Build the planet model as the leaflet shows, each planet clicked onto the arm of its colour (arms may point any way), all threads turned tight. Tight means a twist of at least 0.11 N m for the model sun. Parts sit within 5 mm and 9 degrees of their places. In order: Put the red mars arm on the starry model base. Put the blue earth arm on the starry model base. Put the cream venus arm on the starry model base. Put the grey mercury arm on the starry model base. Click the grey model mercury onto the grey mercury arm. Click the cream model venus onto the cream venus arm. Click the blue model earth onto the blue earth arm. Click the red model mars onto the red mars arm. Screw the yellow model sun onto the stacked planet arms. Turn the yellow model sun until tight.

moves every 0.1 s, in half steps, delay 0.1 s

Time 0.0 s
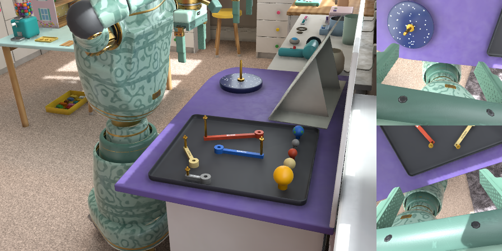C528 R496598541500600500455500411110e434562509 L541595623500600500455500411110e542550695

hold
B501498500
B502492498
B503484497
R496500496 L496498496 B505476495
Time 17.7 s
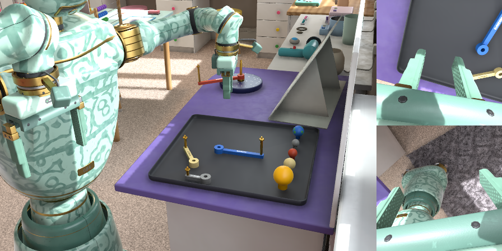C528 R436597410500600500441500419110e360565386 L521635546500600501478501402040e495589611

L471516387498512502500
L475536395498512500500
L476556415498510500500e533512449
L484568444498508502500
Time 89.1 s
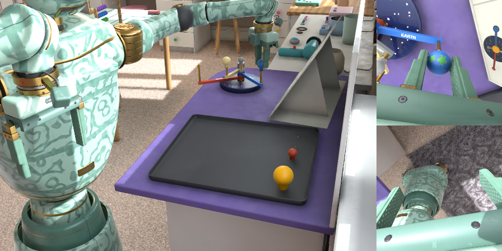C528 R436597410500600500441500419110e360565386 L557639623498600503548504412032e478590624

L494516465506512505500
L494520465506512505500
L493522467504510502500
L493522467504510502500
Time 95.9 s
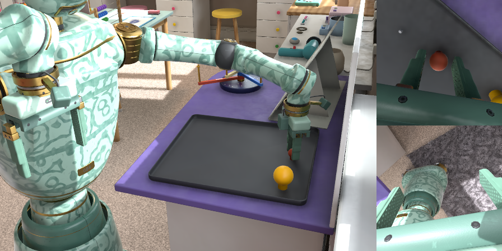C528 R436597410500600500441500419110e360564386 L564665510500600500507500400038e515605566

hold
L494498499500500500477
hold
hold
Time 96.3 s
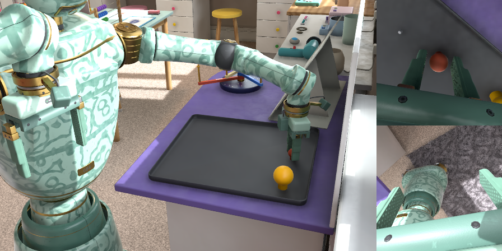C528 R436597410500600500441500419110e360564386 L564665511500600500507500400024e515605566

hold
L494486497
L492466497
L492440497500504500500
L492420497500512498500e505470486
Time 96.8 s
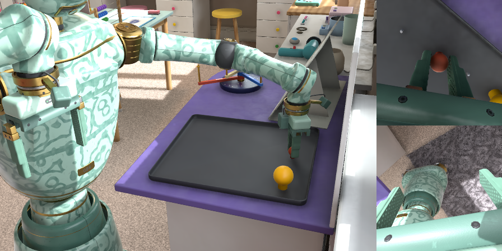C528 R436597410500600500441500419110e360564386 L564661511500600500507500400024e515603567

L492404499500518498500
L490390503500524498500
L482392518500526500500
L472402539500526500500
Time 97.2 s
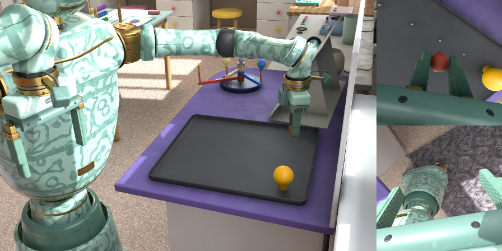C528 R436597410500600500441500419110e360564386 L563644511501600500495500400024e516595568

L461424562500526500500
L453450582502528500500
L448472593502528500500
L446486597502526500500
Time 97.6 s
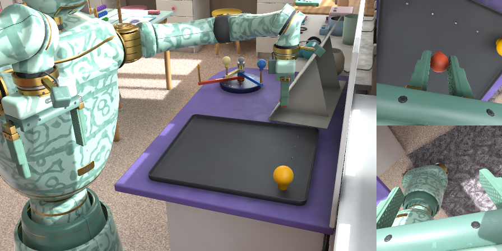C528 R436597410500600500441500419110e360564386 L556628526501600500474500403024e511588586

L445490601502526500500
L446494599502526500500
L444494599502528500500
L444494599502528500500
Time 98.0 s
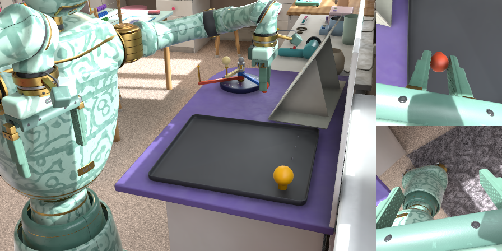C528 R436597410500600500441500419110e360564386 L545627548502600500456501410024e499589606

L444492599502528500500
L444492599502526502500
L446494599502526502500
L445494601502526500500
